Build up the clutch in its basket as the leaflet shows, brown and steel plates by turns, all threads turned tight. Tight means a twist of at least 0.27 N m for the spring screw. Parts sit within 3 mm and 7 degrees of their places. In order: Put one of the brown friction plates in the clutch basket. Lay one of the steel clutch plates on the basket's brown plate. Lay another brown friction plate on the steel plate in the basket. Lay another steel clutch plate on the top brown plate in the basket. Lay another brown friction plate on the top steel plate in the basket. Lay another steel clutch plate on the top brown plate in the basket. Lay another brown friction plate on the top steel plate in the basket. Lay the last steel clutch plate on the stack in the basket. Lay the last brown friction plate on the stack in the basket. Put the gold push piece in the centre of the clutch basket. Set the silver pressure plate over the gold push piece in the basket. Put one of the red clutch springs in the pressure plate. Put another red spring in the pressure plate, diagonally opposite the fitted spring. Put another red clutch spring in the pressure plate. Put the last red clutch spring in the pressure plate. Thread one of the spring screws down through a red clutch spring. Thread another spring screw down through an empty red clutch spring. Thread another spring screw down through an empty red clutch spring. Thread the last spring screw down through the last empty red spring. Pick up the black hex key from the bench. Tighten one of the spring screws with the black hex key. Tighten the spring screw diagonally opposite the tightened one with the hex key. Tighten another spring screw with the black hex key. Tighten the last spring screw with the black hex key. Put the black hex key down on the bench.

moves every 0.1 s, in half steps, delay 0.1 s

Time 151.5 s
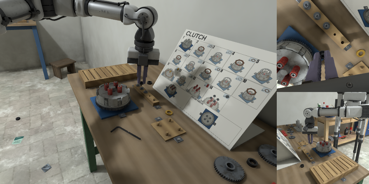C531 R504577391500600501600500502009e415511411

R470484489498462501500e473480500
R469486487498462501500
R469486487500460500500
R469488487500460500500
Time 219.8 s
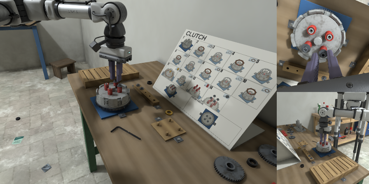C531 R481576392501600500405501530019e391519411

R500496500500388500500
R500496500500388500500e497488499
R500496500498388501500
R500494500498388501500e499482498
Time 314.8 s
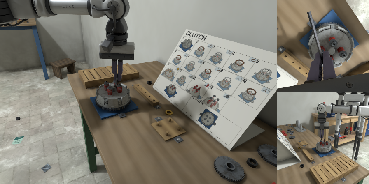C531 R484571382501600500402501481004e393514388

R500496500500396500500
R500496500500394500500e503480496
R500496500500396500500
R500496500500396500500e500478496
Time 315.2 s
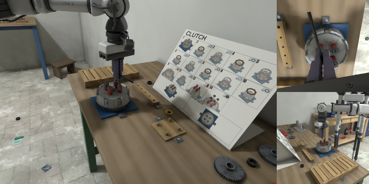C531 R484570382501600501439501421004e393511387

R500496500500402500500
R496498502500428500500
R491500505500458500500
R487502509500470500500e486492498
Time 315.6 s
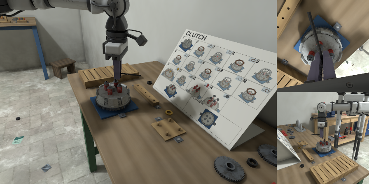C531 R484569382501600501492501400004e392509386

R483502511500470500500e486494498
R483504511498466501500e483492497
R481504512498466501500
R482504513500464500500
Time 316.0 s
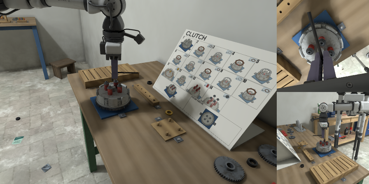C531 R481570384500600500514500401004e389507386

R482504513500466500500
R482504513500466500500
R481504512500466500500
R485504510500468500500
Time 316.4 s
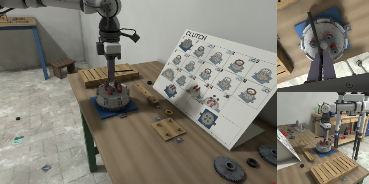C531 R477571387500600500537500407004e385507386

R487504509500474500500e489492496
R492504506500484500500
hold
hold
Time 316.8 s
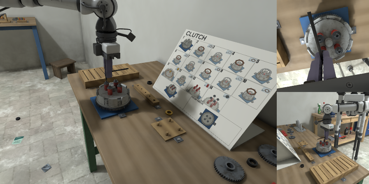C531 R475572389500600500551500414004e383506385

hold
R500502500
R500504500
R500506500
R500506500503502501500
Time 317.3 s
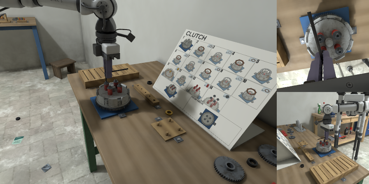C531 R475572389500600500551500414004e383507385

R500506500
R500506500500500500500
R500506500
R500506500
